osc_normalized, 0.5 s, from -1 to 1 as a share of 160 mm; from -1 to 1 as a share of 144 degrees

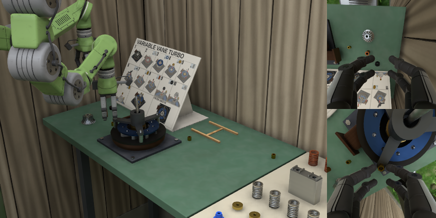R 409 34 102, 0 0 -100, -52 -85 0, 20, tips 19 -18 147, 18 18 147, -18 18 146, -18 -18 147. L 480 297 186, 0 0 -100, -2 100 0, 29, tips 19 23 147, 18 -22 147, -18 -23 146, -18 23 147. Base. Camera -370 -1286 773, 56 72 -40, 78 -62 -3

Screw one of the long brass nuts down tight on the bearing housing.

[0.008, -0.107, 0.000, 0.000, 0.000, 0.406, 0.69, 0.000, 0.000, 0.000, 0.000, 0.000, 0.000, 0.000, 0.000, 0.000, 0.000, 0.000, 0.000, 0.000, 0.000, 0.000, 0.000, 0.000, 0.000, 0.54, 0.000, 0.000, 0.000, 0.000, 0.000, 0.000, 0.000, 0.000, 0.000, 0.000, 0.000, 0.000, 0.000, 0.000, 0.000]
